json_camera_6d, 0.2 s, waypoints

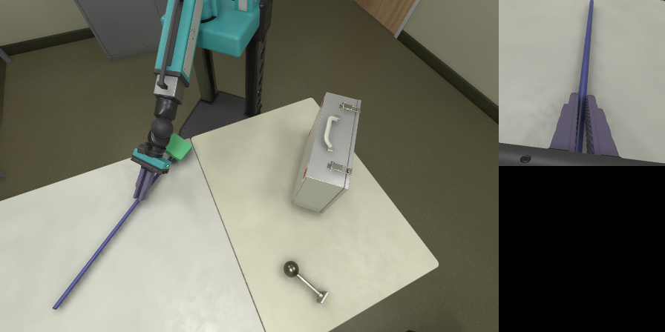R -405 111 838, -38 91 17, -89 -41 19, 11. Camera 825, 2 -47 -88
{"arm": {"position": [-0.405, 0.111, 0.838], "rotation": [-0.240, 0.077, -0.968, -0.894, -0.406, 0.189], "gripper": 0.011}}

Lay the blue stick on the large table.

{"arm": {"position": [-0.405, 0.114, 0.843], "rotation": [-0.239, 0.078, -0.968, -0.894, -0.407, 0.188], "gripper": 0.000}}
